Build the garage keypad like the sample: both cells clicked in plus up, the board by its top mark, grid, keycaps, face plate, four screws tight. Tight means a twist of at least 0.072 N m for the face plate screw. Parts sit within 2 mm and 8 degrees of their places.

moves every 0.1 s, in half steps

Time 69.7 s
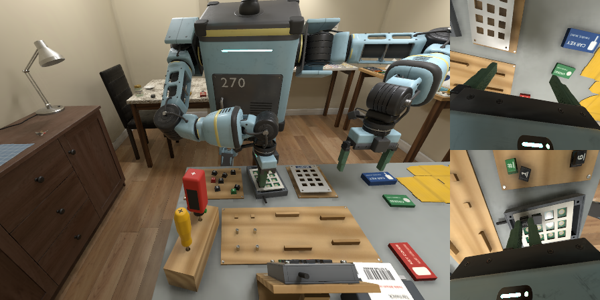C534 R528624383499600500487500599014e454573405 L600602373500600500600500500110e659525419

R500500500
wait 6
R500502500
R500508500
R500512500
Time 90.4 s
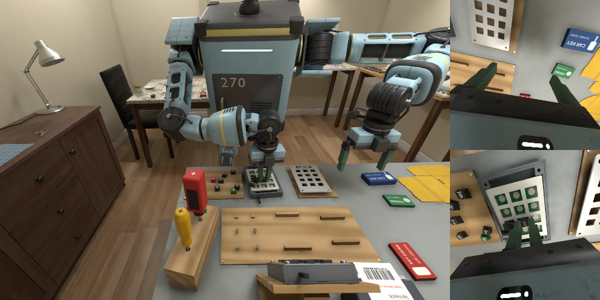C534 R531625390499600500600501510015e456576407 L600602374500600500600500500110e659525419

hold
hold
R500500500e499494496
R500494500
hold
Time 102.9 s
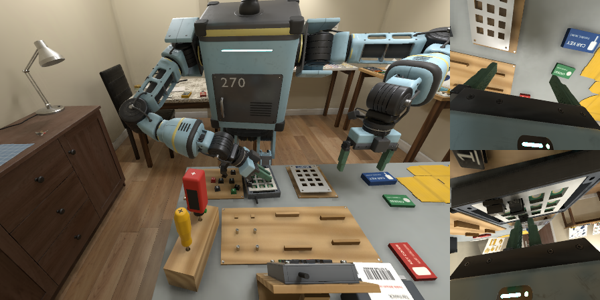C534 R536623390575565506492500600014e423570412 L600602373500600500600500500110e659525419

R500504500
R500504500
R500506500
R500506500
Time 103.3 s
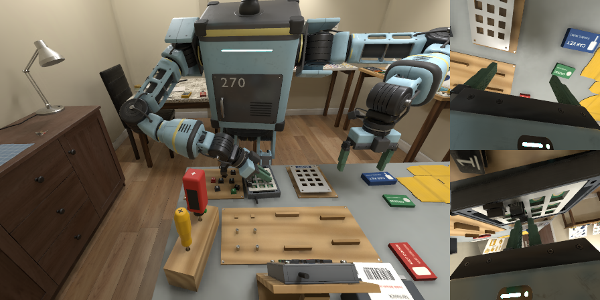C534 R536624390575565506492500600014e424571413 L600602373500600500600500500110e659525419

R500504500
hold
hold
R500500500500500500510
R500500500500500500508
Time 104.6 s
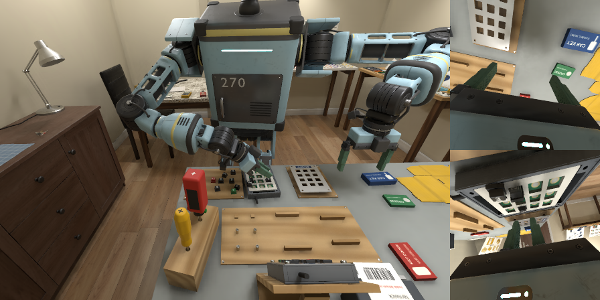C534 R535618390572568509486502599022e423566410 L600602373500600500600500500110e659525419

R482494500480456526500
R480498497478452529500
R477498495475444535505
R471500494470432540500
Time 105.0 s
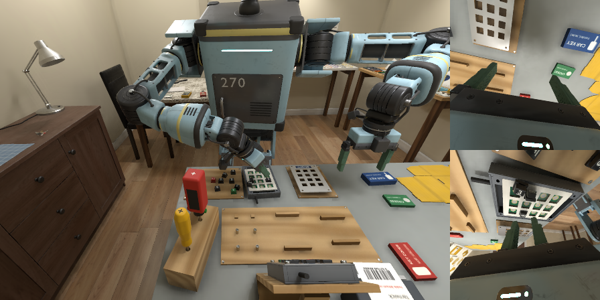C534 R530618389548586520446511584027e430556402 L600602373500600500600500500110e659525419

R465504489467426546500e567432457
R463506487467424548500e574432462
R464506485465424546500e573438470
R464504483467426546500e570444477
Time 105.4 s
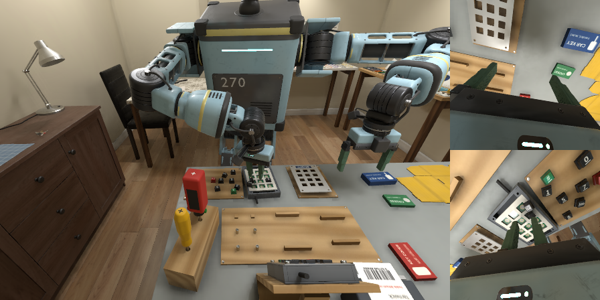C534 R522619386505599512408500539027e444543394 L600602373500600500600500500110e659525419

R470504484470438538500e561456484
R480508487478454529500
R487512492487472518500
R495506495495488507500
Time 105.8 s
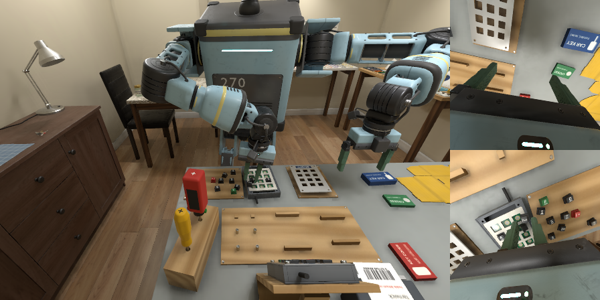C534 R518620384485599497402485510027e455536392 L600602373500600500600500500110e659525419

R498504500
hold
hold
hold
R500506498502502500495
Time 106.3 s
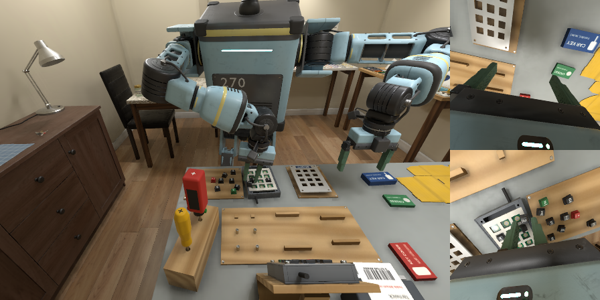C534 R518620384485599497402485510027e455536392 L600602373500600500600500500110e659525419

R501514496504504501500
R498518498
R498514500
R498508498
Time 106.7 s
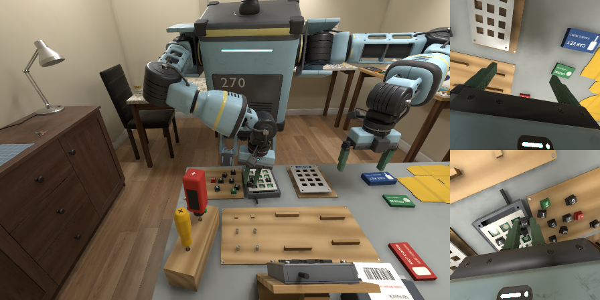C534 R518623383484599498402485511022e455539392 L600602373500600500600500500110e659525419

hold
hold
R500500500500500500489
hold
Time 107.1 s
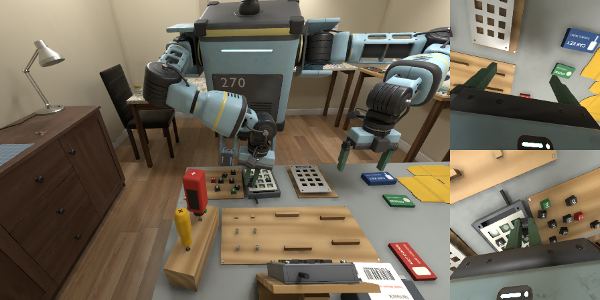C534 R518624383484599498402485511014e455539392 L600602373500600500600500500110e659525419

hold
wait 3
R500474500
R492454501
R448462499501500494500
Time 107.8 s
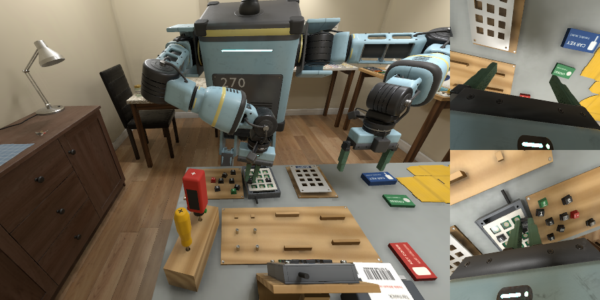C534 R517619383484599498402485512014e454536392 L600602373500600500600500500110e659525419

R401484498502500488500e383478516
R383496496502500486500e367482528
R387500497502500486500e373488539
R397504498502500488500e387494545
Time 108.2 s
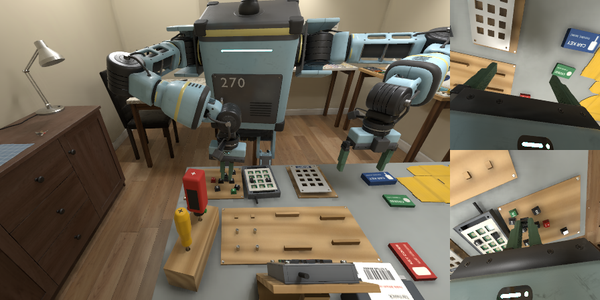C534 R494617383494600499401494511014e428532397 L600602373500600500600500500110e659525419

R411508498501500490500e407498548
R437526499501500492500e441510534
R464542499
R484548498
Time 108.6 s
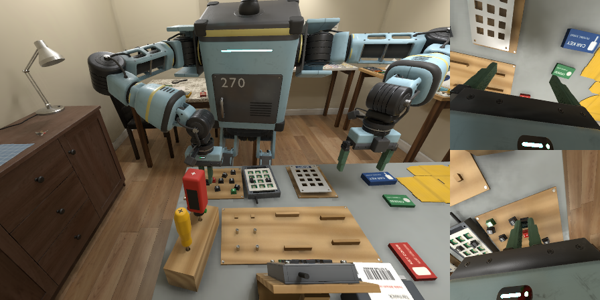C534 R480622383500600500401500511014e414534405 L600602374500600500600500500110e659525419

R496542497
R500528500
hold
R500498500
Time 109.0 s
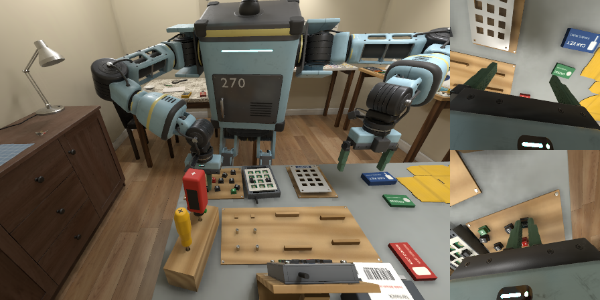C534 R479628382500600500401500511014e414538405 L600602373500600500600500500110e659525419

hold
hold
hold
R500502500
R500504500
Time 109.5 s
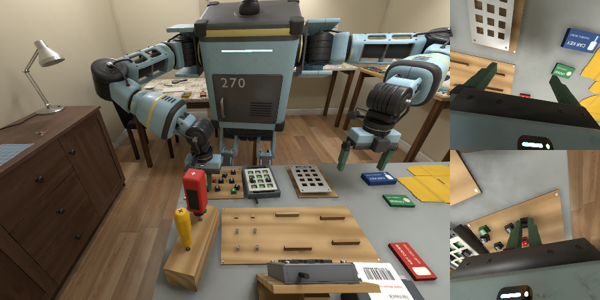C534 R479628382500600500401500511014e414538405 L600602373500600500600500500110e659525419

R500506500
R500508500
R500508500
R500500500
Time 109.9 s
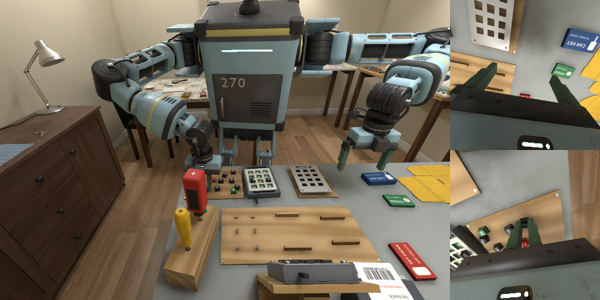C534 R479629382500600500401500511014e414538405 L600602374500600500600500500110e659525419

hold
hold
hold
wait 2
R500500500500500500507
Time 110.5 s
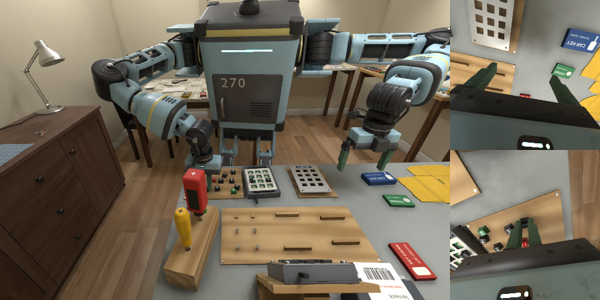C534 R479629382500600500401500511014e414538405 L600602373500600500600500500110e659525419

hold
hold
hold
R500498500
R500494500
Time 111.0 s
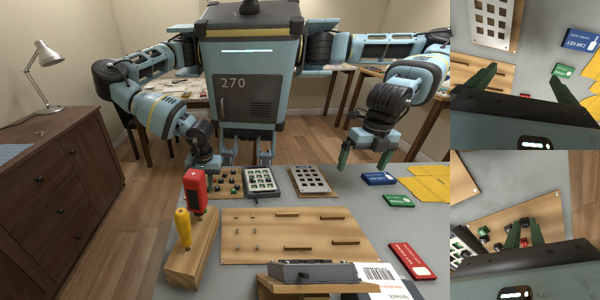C534 R479629382500600500401500511021e414538405 L600602373500600500600500500110e659525419

R500478500
R500456500
R520446505505520493500
R555450514517554482500
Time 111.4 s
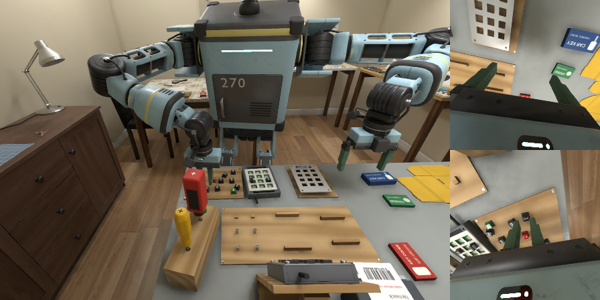C534 R481620383502600501401502517021e413535405 L600602373500600500600500500110e659525419

R582464519526580475506e515512492
R596482519528590474500
R600494518528594472500
R600496518528596470500
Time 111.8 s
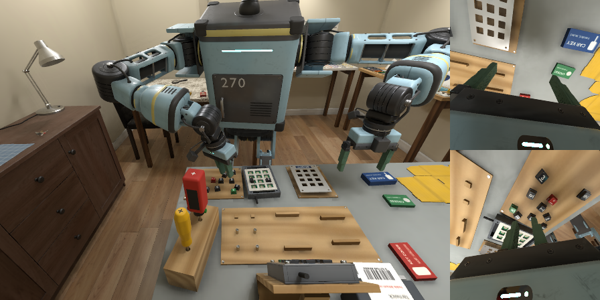C534 R501616387526596511433510574027e416540404 L600602373500600500600500500110e659525419

R593498515526592471500e512544502
R581506511524580475500
R559518508517558480500
R534530505510532489500
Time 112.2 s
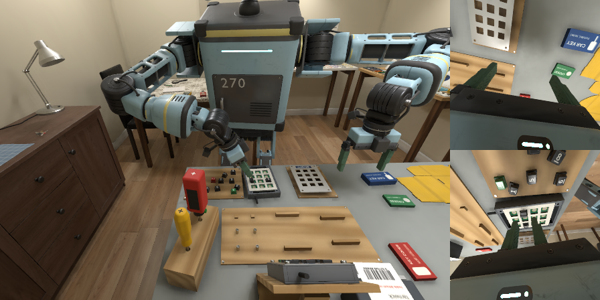C534 R518617389547588504487502599027e419550405 L600602373500600500600500500110e659525419

R514530500503514494500
R502518498500506498500
R498506500
hold
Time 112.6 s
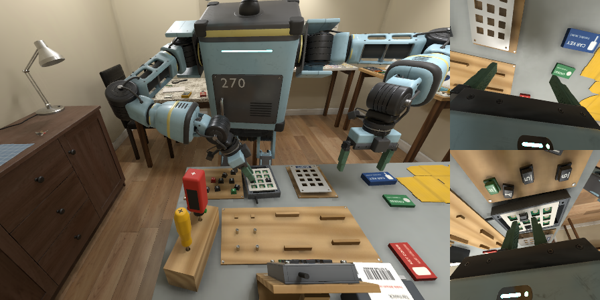C534 R520621389549587502494501600027e420554406 L600602373500600500600500500110e659525419

hold
hold
R500510498501498504497
R500518498501498508500
R500520498
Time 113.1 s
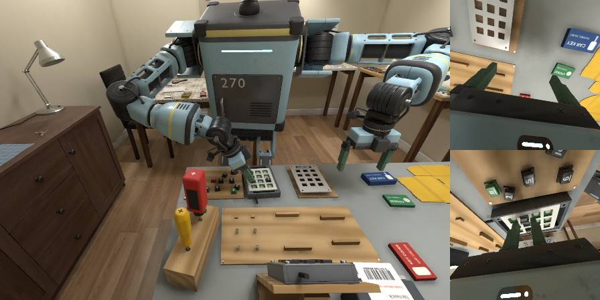C534 R520623389547588503493500600024e421554405 L600602373500600500600500500110e659525419

R500518500
hold
R500504500
hold
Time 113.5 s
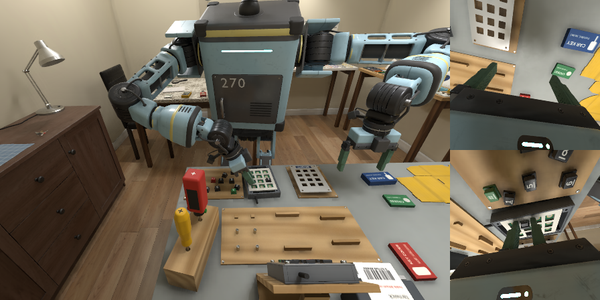C534 R520626389546589503493500600024e422555405 L600602373500600500600500500110e659525419

R500500500500500500491
hold
hold
hold
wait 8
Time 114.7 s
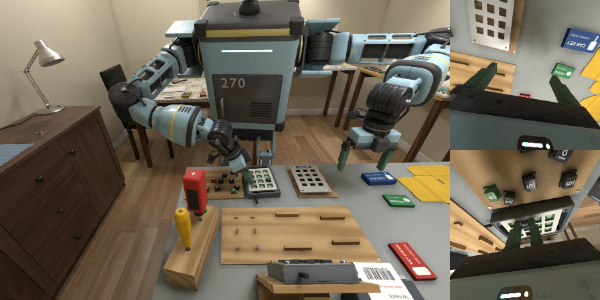C534 R520626389546589503493500600018e422555405 L600602373500600500600500500110e659525419

R500474500
R494450501497496506500
R459452506481482532500e503430476
R421468513464466558500e517408468
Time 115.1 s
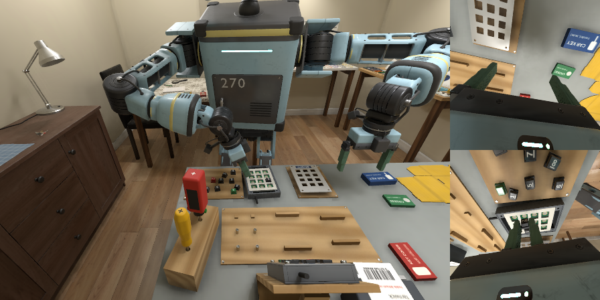C534 R514617390532595498483508598018e422548403 L600602373500600500600500500110e659525419

R401482515454456572500
R393496515453454578500
R391498511451454580500
R394496509451454580500
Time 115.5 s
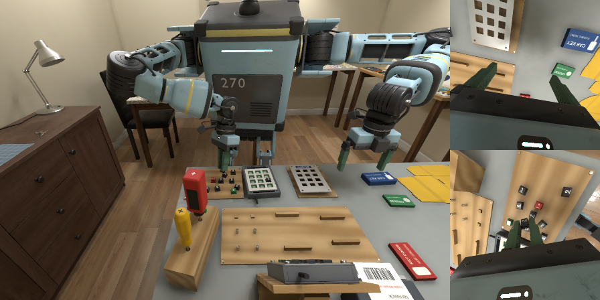C534 R491615393483592465443520580018e430532396 L600602373500600500600500500110e659525419

R396494510451454580500e595476473
R402496509451454578500
R424520508459462563500
R447550505471472547500e550590503
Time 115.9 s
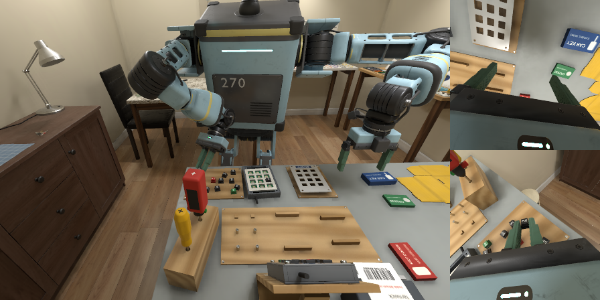C534 R473617394460560431415505553018e450533392 L600602374500600500600500500110e659525419

R469562504484486528500e502602514
R487556504e481582518
R498534502e484542512
hold
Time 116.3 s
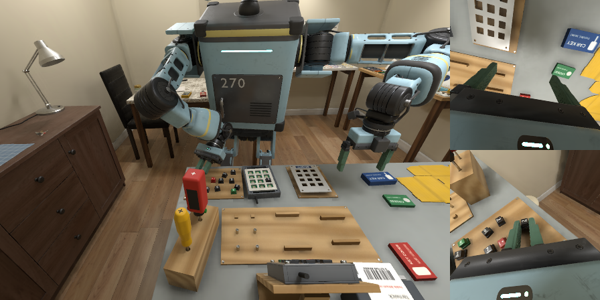C534 R470627395457553427413500550018e449550395 L600602373500600500600500500110e659525419

hold
hold
R498502500
R500504500
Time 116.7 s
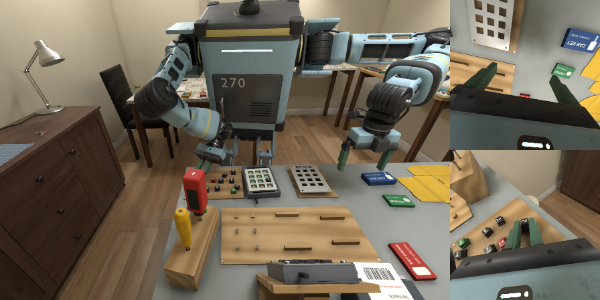C534 R470627395458553427413500550018e448550395 L600602373500600500600500500110e659525419

R500506500
R500508500
R500510500e494512503
R500500500e500500500
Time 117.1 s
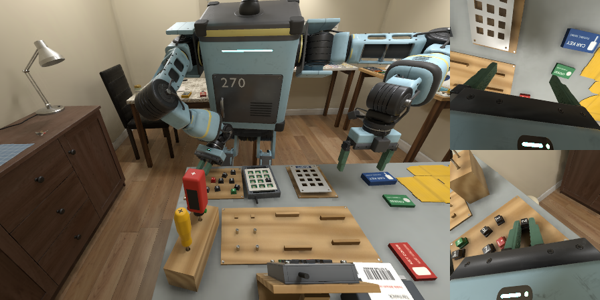C534 R470628395457552426414500550018e448551395 L600602374500600500600500500110e659525419

Re500494498
hold
hold
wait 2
R500500500500500500510
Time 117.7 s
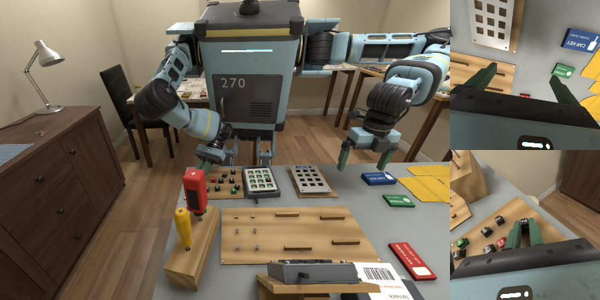C534 R470628395458553427413500550018e448550395 L600602373500600500600500500110e659525419

hold
hold
hold
hold
hold
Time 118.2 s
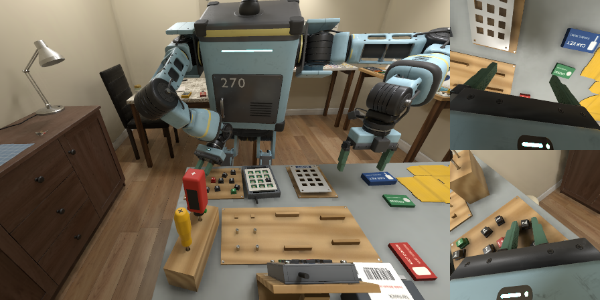C534 R470628395458553427413500550028e448550395 L600602373500600500600500500110e659525419

R500498500500498500523
R500484500
R500470500
R500460500
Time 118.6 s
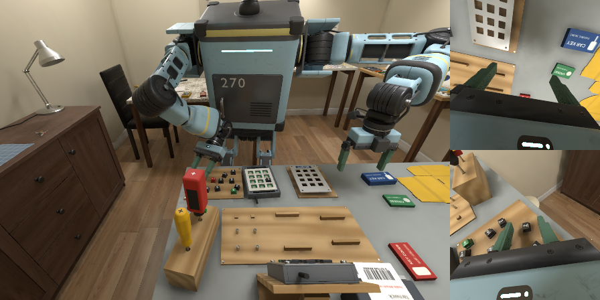C534 R470623395458553426413500549051e448548394 L600602373500600500600500500110e659525419

R500460500
R500474500
hold
hold
hold
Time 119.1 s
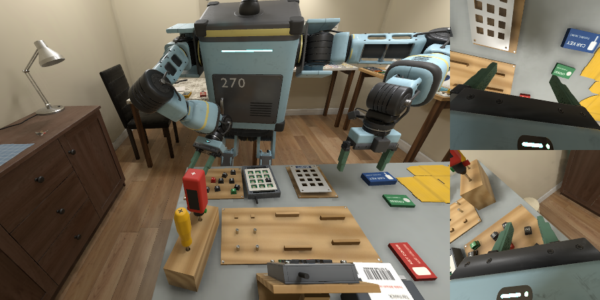C534 R470619395458553426413500549051e446544394 L600602373500600500600500500110e659525419

R500488500500500500476
R500480498505500497500e494474497
R499492496530502484500e449438501
R498508498557502468500e395410516
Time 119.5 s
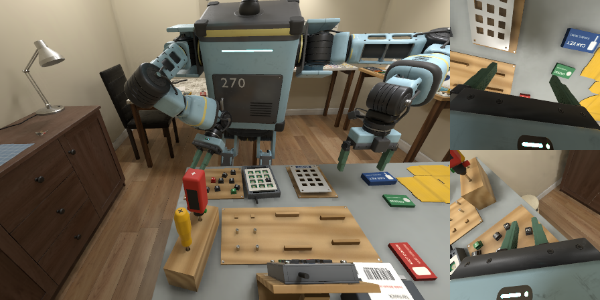C534 R470617394460562432413499550027e442538393 L600602373500600500600500500110e659525419

R498512500570500459500
R502512500574498458500
R504510501571498457500e385450561
R506512499564500460500e396504562
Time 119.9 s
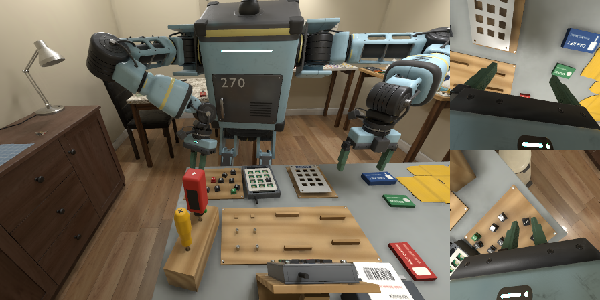C534 R470620394484596475413499550027e416522403 L600602373500600500600500500110e659525419

R505518497551500467500e424538550
R502528498529500480500e464538525
R500528500511500491500
R500516500
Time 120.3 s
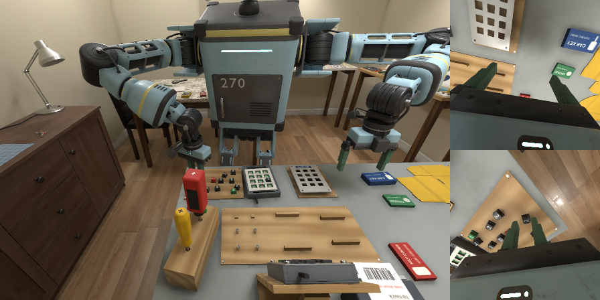C534 R470625394500600500413500550027e406528410 L600602373500600500600500500110e659525419

hold
hold
R500500500
R500502502500500500495
R499508504
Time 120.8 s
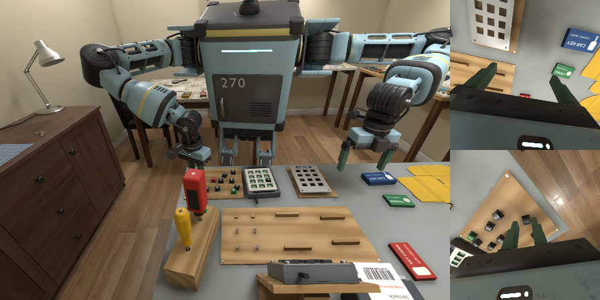C534 R470626394500600500413500550026e406529410 L600602373500600500600500500110e659525419

R499514504500502500500
R498516502
R498514502
hold
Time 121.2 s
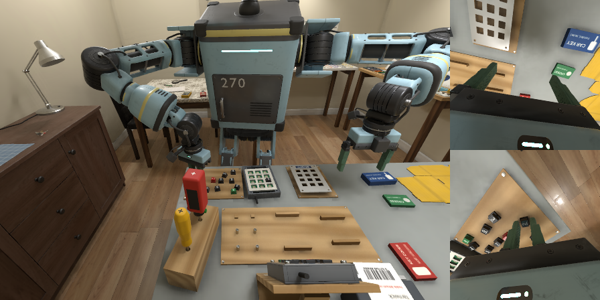C534 R470629395500600500414500551022e407531410 L600602373500600500600500500110e659525419

R502502500
R502500498500500500489
hold
R500500500
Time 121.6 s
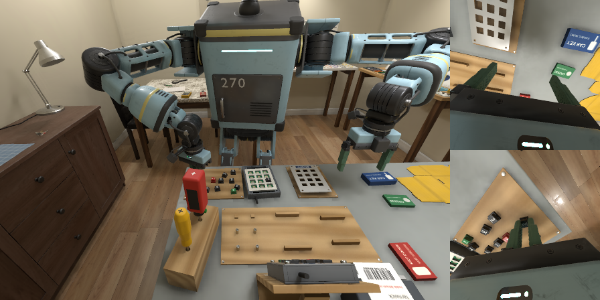C534 R470629395500600500414500551014e407531410 L600602373500600500600500500110e659525419

hold
hold
R500476500
R504450499500502500500
R527438496500512502500
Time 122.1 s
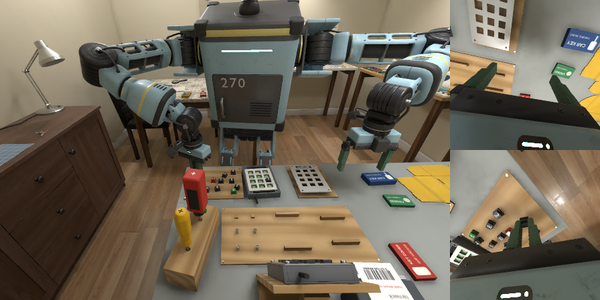C534 R471622395500600500415500552014e406528410 L600602373500600500600500500110e659525419

R554442491500526502500
R581464483500538500500e563488456
R598488479502546500500
R606500480502550500500
